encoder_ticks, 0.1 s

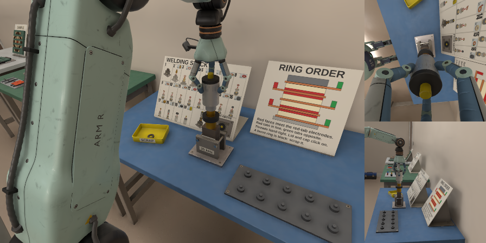R joints -6 12 83 -1 75 45, 482 51 278, -1 0 -100, 79 -62 0, 46, tips 0 -31 146, 29 13 146, -24 19 146. Torso joints 161. Base. Camera -42 -220 559, 66 50 -57, 55 -83 -8
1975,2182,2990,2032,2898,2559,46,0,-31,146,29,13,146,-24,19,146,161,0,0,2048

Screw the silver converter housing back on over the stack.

1973,2182,2988,2031,2898,2564,31,0,-6,135,-3,0,129,0,-3,130,161,0,0,2048
